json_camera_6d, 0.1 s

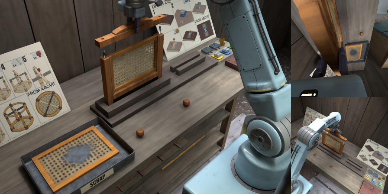R -34 -245 1014, -1 78 62, 68 46 -57, 27. Base. Camera 779, 0 -78 -63
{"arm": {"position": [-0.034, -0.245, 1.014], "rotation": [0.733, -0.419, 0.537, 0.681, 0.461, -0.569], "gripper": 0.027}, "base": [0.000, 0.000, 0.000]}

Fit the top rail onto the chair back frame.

{"arm": {"position": [-0.033, -0.241, 1.017], "rotation": [0.733, -0.419, 0.537, 0.681, 0.462, -0.569], "gripper": 0.000}, "base": [0.000, 0.000, 0.000]}
